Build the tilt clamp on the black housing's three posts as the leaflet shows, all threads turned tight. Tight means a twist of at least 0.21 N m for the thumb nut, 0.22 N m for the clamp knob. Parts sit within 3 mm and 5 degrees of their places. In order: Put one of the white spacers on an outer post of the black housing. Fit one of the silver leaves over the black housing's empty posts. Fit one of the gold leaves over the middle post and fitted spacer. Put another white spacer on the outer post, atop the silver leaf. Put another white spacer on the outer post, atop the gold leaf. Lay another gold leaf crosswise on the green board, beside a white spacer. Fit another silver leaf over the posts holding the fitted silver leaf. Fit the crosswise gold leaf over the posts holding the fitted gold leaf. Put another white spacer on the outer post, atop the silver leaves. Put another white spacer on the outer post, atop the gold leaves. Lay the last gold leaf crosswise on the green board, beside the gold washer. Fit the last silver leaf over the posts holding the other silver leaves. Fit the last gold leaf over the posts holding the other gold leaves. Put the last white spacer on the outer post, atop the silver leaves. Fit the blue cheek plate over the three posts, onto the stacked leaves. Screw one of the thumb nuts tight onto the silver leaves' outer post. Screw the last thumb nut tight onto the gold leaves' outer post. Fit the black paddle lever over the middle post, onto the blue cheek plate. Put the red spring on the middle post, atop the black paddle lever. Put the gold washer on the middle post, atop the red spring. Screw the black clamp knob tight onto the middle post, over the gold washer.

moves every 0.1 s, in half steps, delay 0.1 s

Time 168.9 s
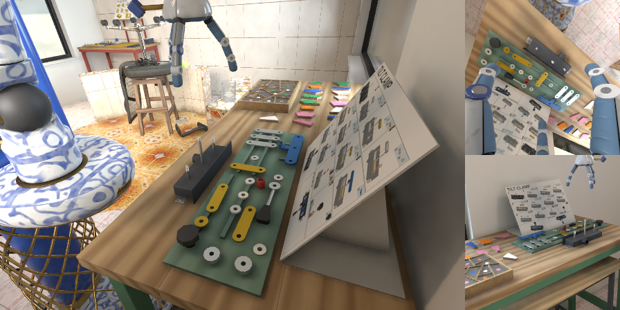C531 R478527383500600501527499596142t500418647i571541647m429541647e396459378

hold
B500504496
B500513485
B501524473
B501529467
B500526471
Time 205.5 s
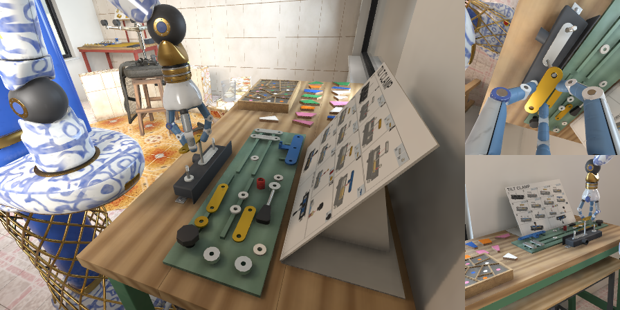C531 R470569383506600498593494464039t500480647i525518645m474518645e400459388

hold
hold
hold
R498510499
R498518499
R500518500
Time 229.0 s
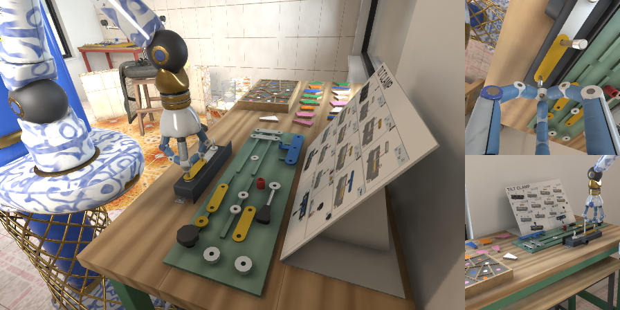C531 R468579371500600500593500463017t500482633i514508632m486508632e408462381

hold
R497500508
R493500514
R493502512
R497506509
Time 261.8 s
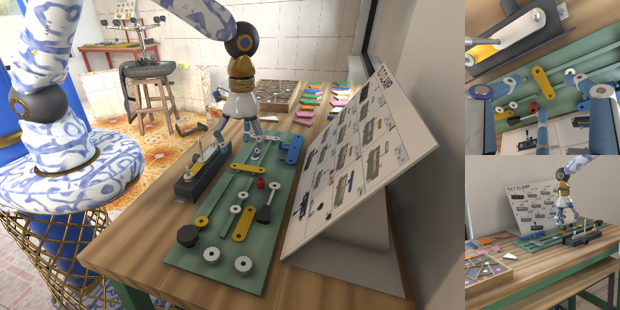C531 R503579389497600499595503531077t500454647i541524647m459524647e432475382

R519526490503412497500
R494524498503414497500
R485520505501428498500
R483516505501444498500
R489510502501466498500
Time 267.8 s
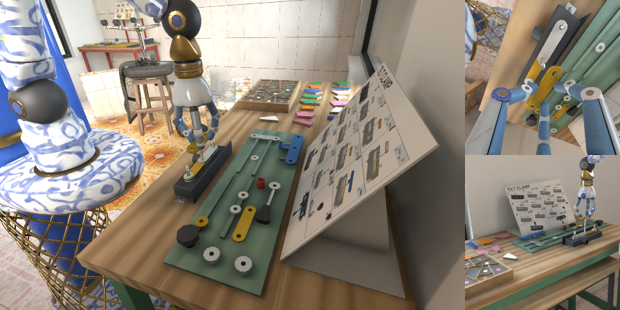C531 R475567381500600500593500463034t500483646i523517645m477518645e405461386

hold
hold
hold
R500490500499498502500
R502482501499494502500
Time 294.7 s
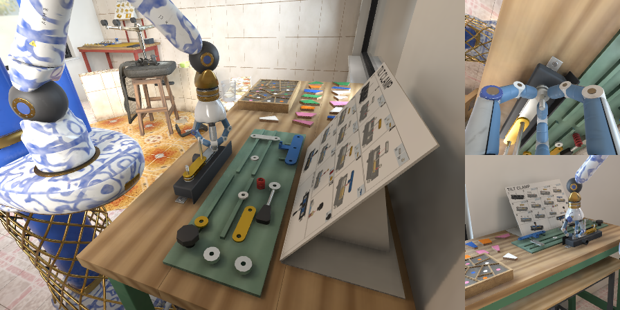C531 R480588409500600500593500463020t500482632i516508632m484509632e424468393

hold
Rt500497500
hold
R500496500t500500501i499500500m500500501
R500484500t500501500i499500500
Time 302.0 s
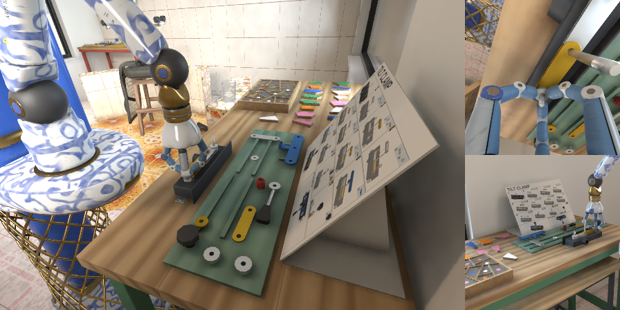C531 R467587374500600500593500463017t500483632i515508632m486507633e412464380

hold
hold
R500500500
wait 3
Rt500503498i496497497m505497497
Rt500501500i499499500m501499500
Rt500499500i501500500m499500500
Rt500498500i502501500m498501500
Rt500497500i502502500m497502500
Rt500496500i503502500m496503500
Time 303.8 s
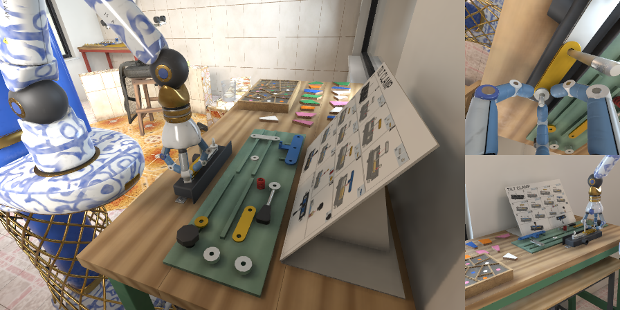C531 R467587374500600500593500463030t500477632i520511632m480512633e412464380

R506462496500502500500t500488505i512507507m488507507
R524444486498504499500t500486511i512507510m488507510
R550446474499508497500t500489511i509506510m491506510
R579472459498516495500t500493507i506504506m494503506
R601498446496520492500
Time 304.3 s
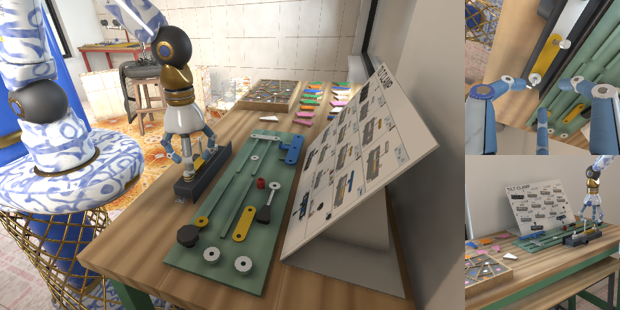C531 R472576371501600499592499460062t500461642i534519641m466520642e409462382

R609514442495522492500t500497501
R609520440493526489500t500500499
R606524439492530488500t500500499
R597528440492532488500
R576534451492528488500
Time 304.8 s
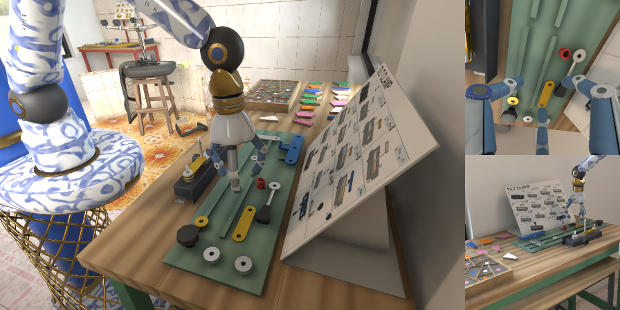C531 R501579355507600494580491440068t500458644i537521644m463521644e428474375

R549534465491522490500
R523526483494512493500
R508516496
hold
hold
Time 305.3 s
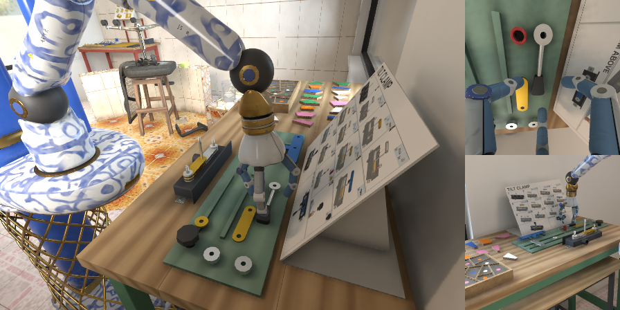C531 R513586347511599488568483429068t500458644i537521644m463521644e438482373

hold
R498500499
hold
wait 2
R500502500
R500506500
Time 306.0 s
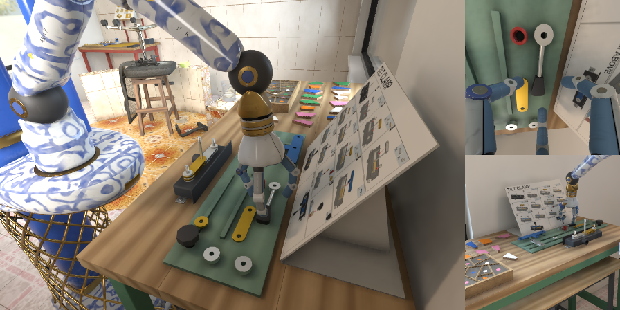C531 R512586347512599487568483429068t500458644i537521644m463521644e438482374

R500510500
R500510500
R500510500
R500510500
R499512502
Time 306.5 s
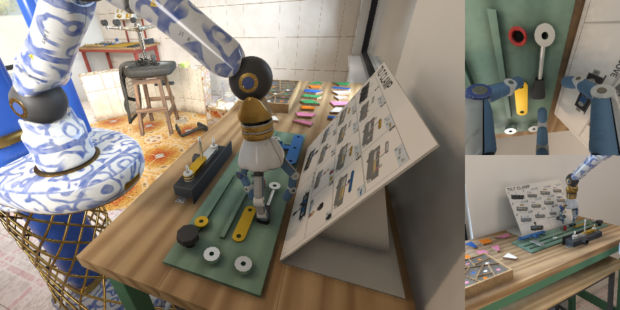C531 R512589347512599487568483429068t500458644i537521644m463521644e439483373

R499512502
R500510500
R500510500
R500510500
R500508500
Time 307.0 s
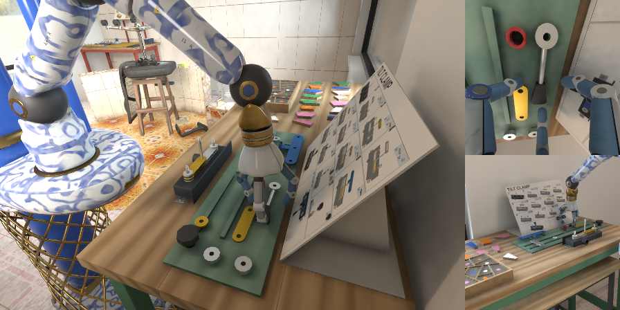C531 R512592348512599487568483429068t500458644i537521644m463521644e440484373

R498506499
R500500500
R501498498t500499501
hold
Rt500499501
hold
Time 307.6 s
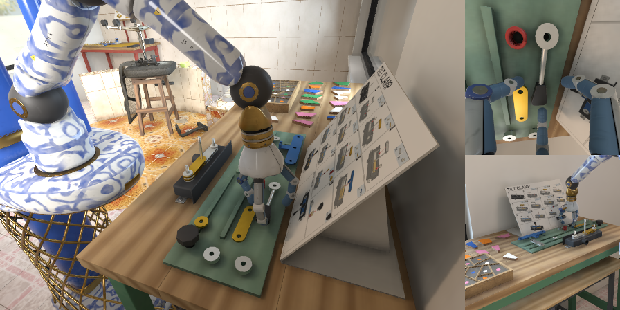C531 R512592348512599488568483429068t500458644i537521644m463521644e440484373

hold
R499500497
R496502492
R493502485
R489502477
R490502471
R488502468
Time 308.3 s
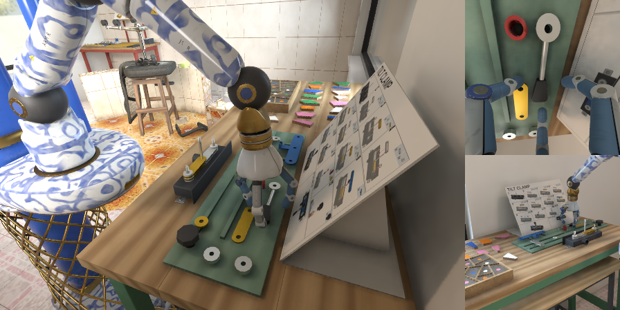C531 R511592345512599488568483429069t500458645i537521644m463521644e440484372

R488502470
R486502469
R488502470
R488502470t500500499
R488502470
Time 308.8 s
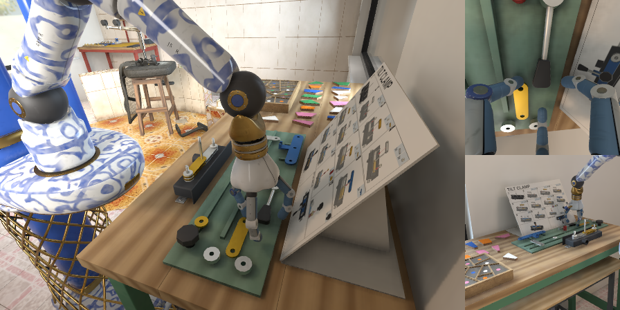C531 R508592337512599488568483429069t500457645i537521644m463521644e438484368

R490502471
R490500475t500501500
R492500482
R495500490
R500500496
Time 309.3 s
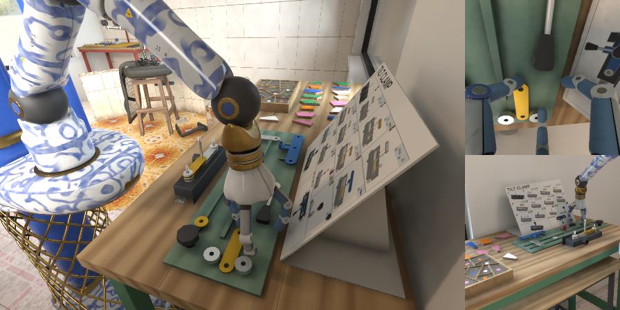C531 R505592330512599488568483429068t500458644i537521644m463521644e436484364

hold
hold
R498486499501496498500t500503498i498498497m502499497
R497474497502490501500t500507494i493496491m507496491
R491474495502468505500t500512489i489494489m511494489
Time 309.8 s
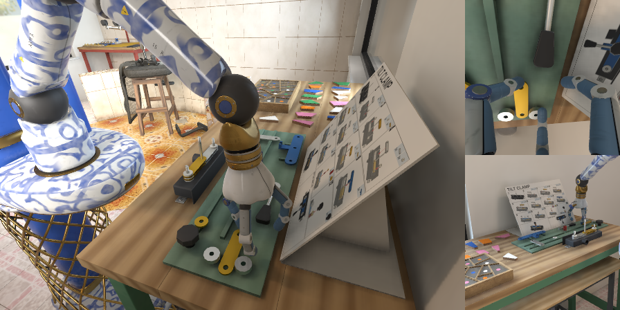C531 R505590330512599488570483430065t500460643i535520643m464520643e436483364

R488484491505442508500t500510492i494497496m506497496
R486494486508422514500t500506498i495497500m505498500
R483502483507410515500t500494505i500500498m500500498
R480504484505404517500t500496500i499499496m501499496
R480502486500402517500t500499496
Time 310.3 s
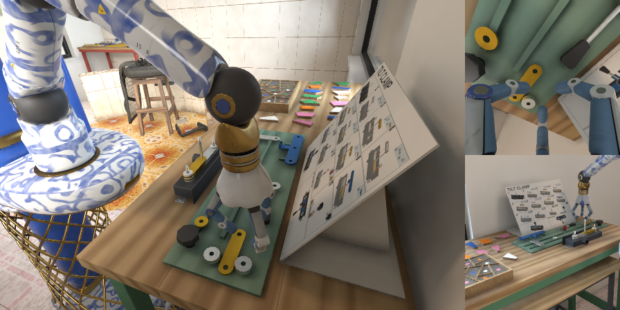C531 R501588327506600499599494487046t500467638i526515635m474515635e432485355

R481504487496402518500t500504495i498499499m502499499
R481506487494404517500t500505497
R481504487490404516500t500505499i492496497m508496497
R481504489488406515500t500499500i499500500m501500500
R482502491488416510500t500502499i497498499m503498499
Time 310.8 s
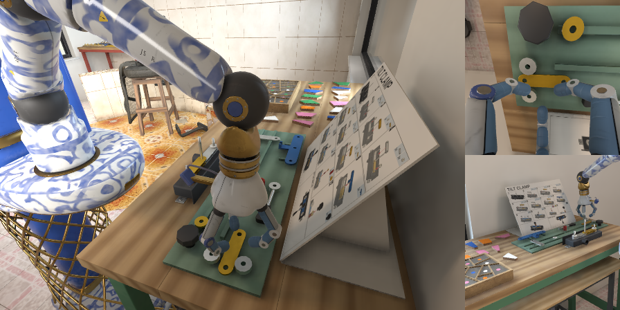C531 R495589323493599492571510570037t500472632i522513632m478513632e431488350

R486502493489434507500t500499500i503501501m497502501
R489500494492458504500t500501500
R494500498497480503500
R498500499499492502500
hold
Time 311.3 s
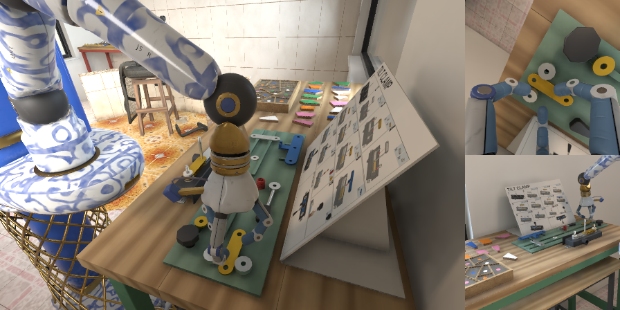C531 R493590321494598482533519593040t500472632i524514632m476514632e429486350

hold
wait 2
R500516500500494500500
R500530500500488500500
R500532500500490500500
R500526500
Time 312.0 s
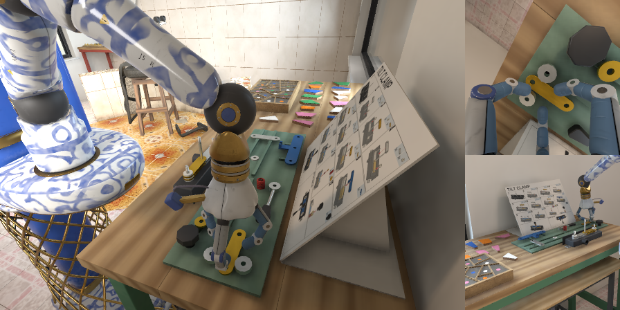C531 R493594321495598482528519594040t500472632i524514632m476514632e430487350

R500516500
hold
hold
Rt500503500i498499500m502499500
Rt500506500i496498500m504497500
hold
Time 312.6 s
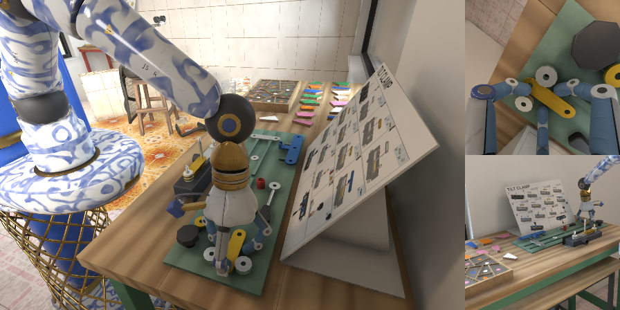C531 R493597321495598482527519594038t500473632i524513632m476514632e431488349

Rt500504500i496498500m504498500
Rt500503500i496498500m504498500
Rm504498500
Rt500503500i501500500m504498500
Rt500503500m499500500
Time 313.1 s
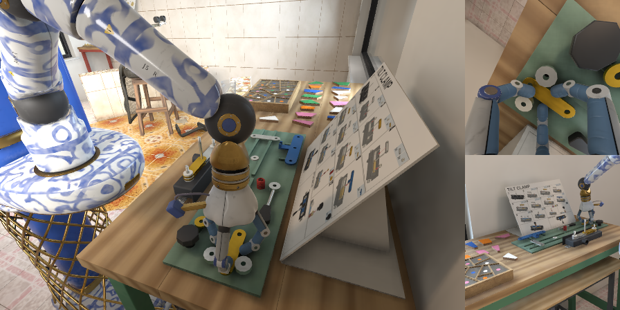C531 R493597321495598482527519594028t500479633i520511633m480511633e431488349

Rt500503500m499501500
Rt500504500
Rt500504500
hold
Rt500503500
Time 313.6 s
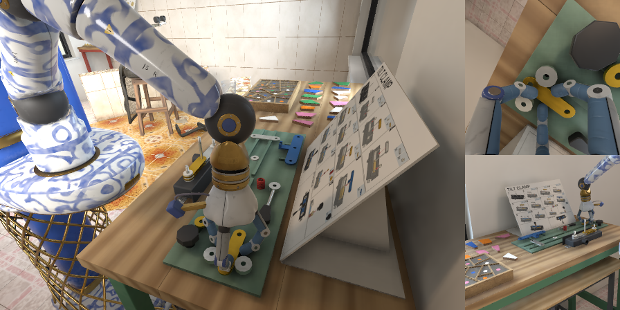C531 R493597321495598482527519594026t500484633i521511632m480512633e431488349

Rt500503500
Rt500503500
Rt500503500
Rt500503500
Rt500504500
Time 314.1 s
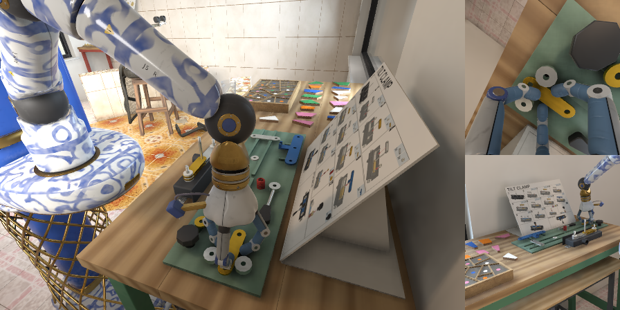C531 R493597321495598482527519594022t500489633i521511632m480512633e431488349

hold
Rt500504500
Rt500504500
Rt500501499i497499499m503498498
Rt500502498i494497498m507496497
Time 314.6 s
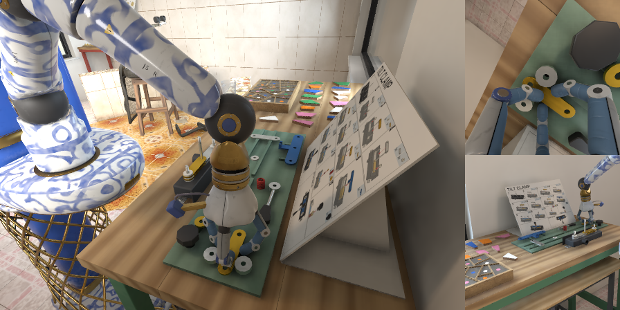C531 R493597321495598482527519594019t500494632i521511632m480512633e431488349

Rt500504497i491495496m510495495
hold
hold
hold
hold
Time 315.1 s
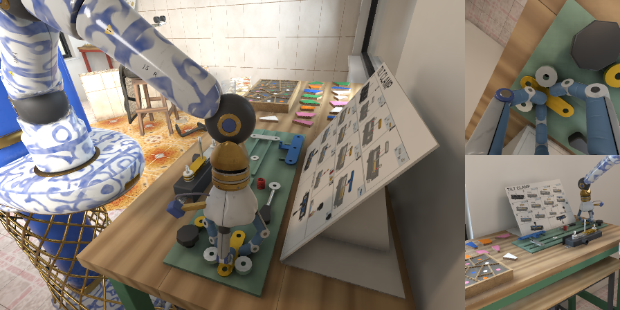C531 R493597321495598482527519594013t500498629i520508632m481508632e431488349

Ri491499496
Rm508498496
Rt500499500
hold
hold
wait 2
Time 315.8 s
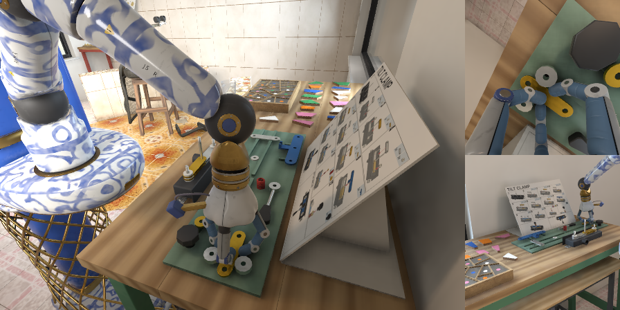C531 R493597321495598482527519594013t500498629i520508632m481507632e431488349

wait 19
R499498502
R500490500
R500482500500502500500
R503476503500508500500
R505474508500518500500
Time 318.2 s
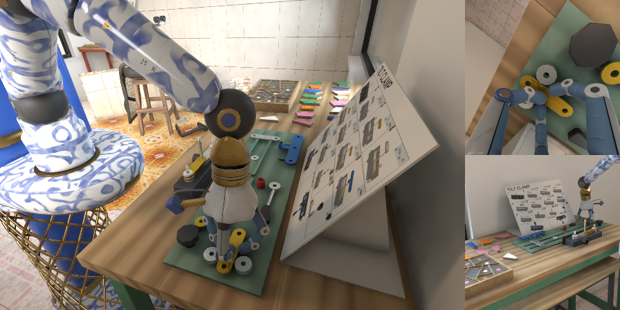C531 R493594321495598482528519594013t500498629i520508632m481507632e430488349

R510482514500536500500
R512492519500550500500e520510509
R513498524500558500500e524514511
R509498527500562500500e524512515
R503498531500564500500e520508516
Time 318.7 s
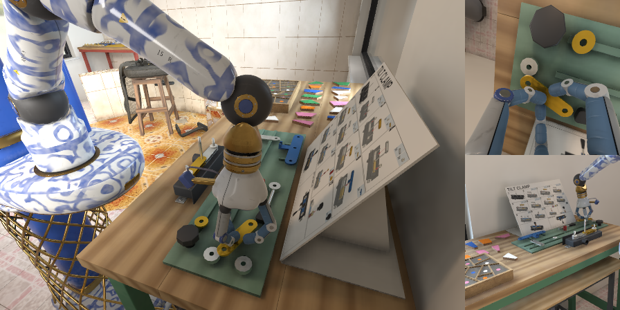C531 R495591326488598485564519575013t500498629i520508632m481507632e434488352

R498500533500564500500
R491500537500564500500
R484498537500564500500
R477498540500564500500
R469500544500564500500
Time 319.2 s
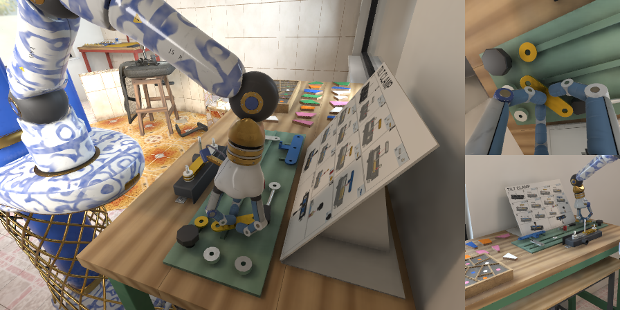C531 R493591336482598495595519525013t500498629i520508632m481507632e437488357

R466500545500560500500
R465500543502556501500
R470506534502544501500
R479512522500530500500
R490514511500516500500
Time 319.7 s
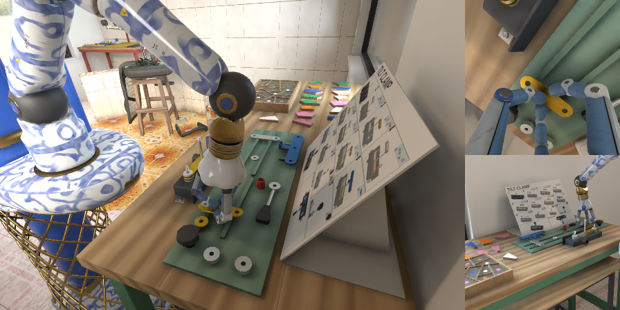C531 R485592347481598504595519477013t500498629i520508632m481507632e433482362

R497512503
R500508500
hold
hold
hold
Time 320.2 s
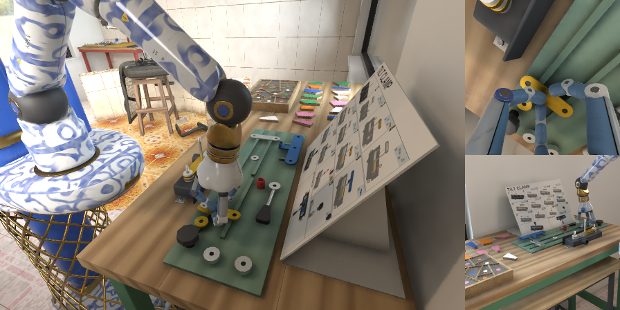C531 R484595348482598505594519473013t500498629i520508632m481507632e434482362

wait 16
Rt500497501i493499497m507499497
Rt500487503i498502499m501502499
Rt500479504i503505500m496506500
Rt500478502i505506500m494507500
Rt500485501i506506501m494506501
Ri503503501m496503501
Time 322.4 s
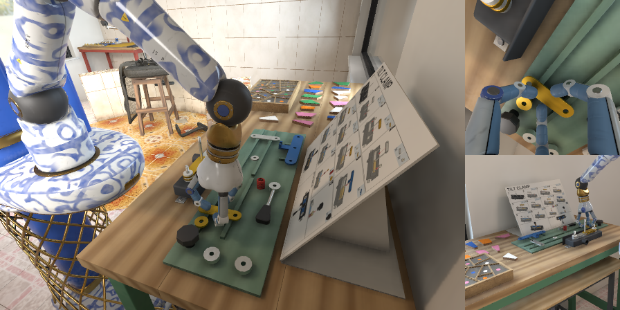C531 R484594348482598505594519473030t500479633i521512632m479512632e434482362

Ri501501500m499501500
hold
hold
hold
R500488500
R500472500
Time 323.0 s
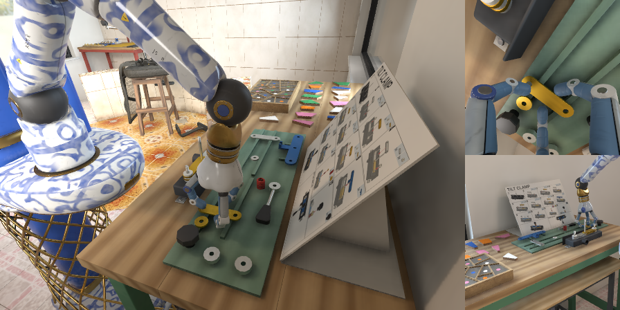C531 R484594348482598505594519473041t500472633i524514632m475514632e434482362

R498462499
R498460499
R500470500
hold
hold
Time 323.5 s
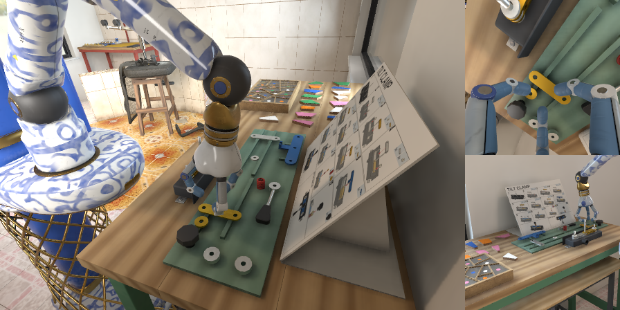C531 R484586348482598505594519473041t500472633i524514632m475514632e430479364

hold
Rt500497502i503501503m498501503
Rt500485510i513508511m487508511
Rt500471515i530517516m470517516
Rt500454511i540523511m460523511
Ri531518505m469518505
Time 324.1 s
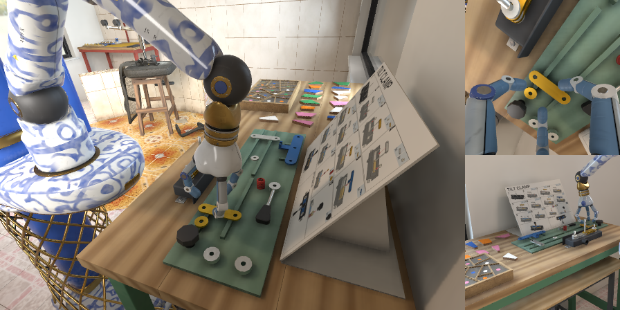C531 R484586348482598505594519473083t500451646i543525646m457525646e430479364

Rt500476498i521512498m479512498
Rt500490498i509505498m491505498
Rt500495499
hold
Rt500501500i500500499m501500500
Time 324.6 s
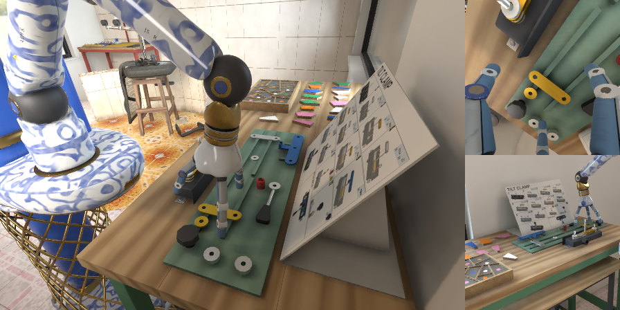C531 R484586348482598505594519473142t500418646i571541647m430541647e430479364

R500488500t500511500i495497500m505497500
R501472503t500513500i490494500m510494500
R513470528501486498500t500511500i489494500m510494500
R530482564500468496500t500507500i490494500m509495500
R544494595498454493500t500506500i490495500m509495500
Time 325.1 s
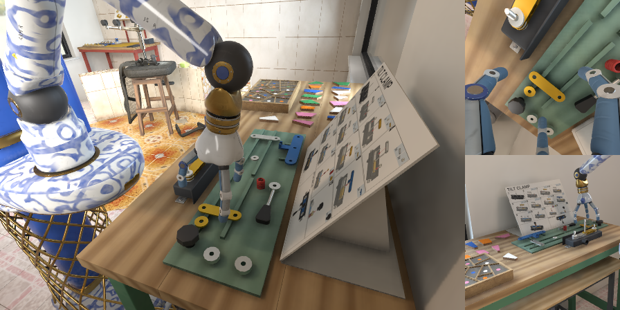C531 R486581352483598504596518480122t500431647i560535647m440535647e429477365

R550500612500444494500t500505500i490494500m509495500
R553502617500440494500t500505500i490494500m509495500
R555504618501440492500t500506500i490494500m509495500
R554504620503442491500t500507500i490494500m510494500
R556502621505440491500t500508500i496498500m509495500
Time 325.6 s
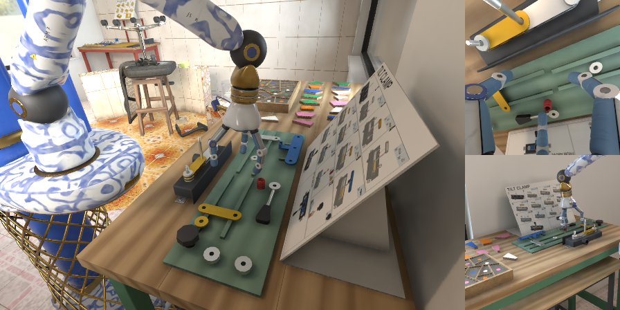C531 R500581383489599496594511532096t500440647i546526647m452528647e435478376

R555504618505440493500t500508500i496498500m504498500e538532529
R555504618505442493500t500508500m503498500
R556504621507440494500t500497500
R553502617507442494500t500506499i487493498m513492498
R549508603507448494500t500503500i499499500m501500500
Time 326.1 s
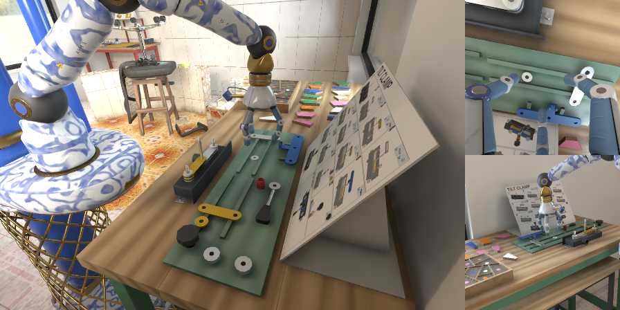C531 R515582416497600497562505578082t500447647i541524647m459523647e446488386

R541516585506456496500
R526518556505472498500t500502500
R511516523503488497500i503502500
R501510503
hold
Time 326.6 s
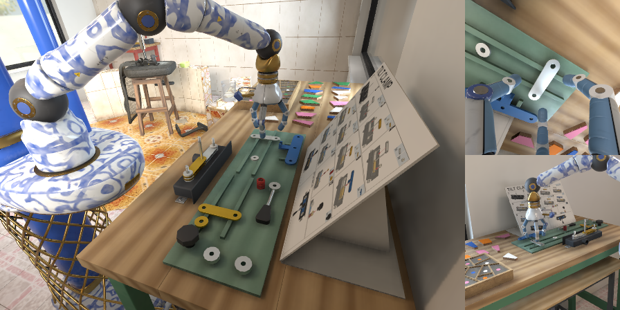C531 R522586432500600500538500593077t500453647i540523647m460523647e454498395

hold
R500500500
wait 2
R498502499
R493516502
R492528504
